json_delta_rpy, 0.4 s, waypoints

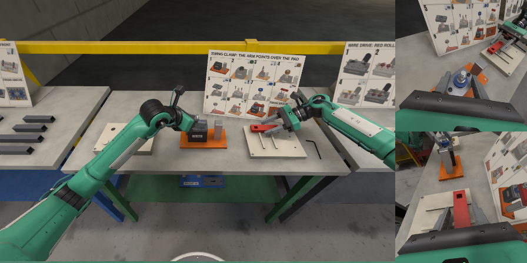R 650 -298 864, 1 83 -56, 100 -1 1, 53. L 620 0 931, 53 -59 -60, -74 -67 0, 50. Base. Head 0 46. Camera 136 -1 1373, 69 0 -72, 0 -100 0

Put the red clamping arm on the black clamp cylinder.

{"right": {"position": {"x": 0.0, "y": 0.5, "z": -0.8}, "grip": 0.12}, "left": {"position": {"x": -0.1, "y": -0.1, "z": 0.0}}, "base": {"forward": -0.1, "left": 0.1, "turn_left": 0.0}}
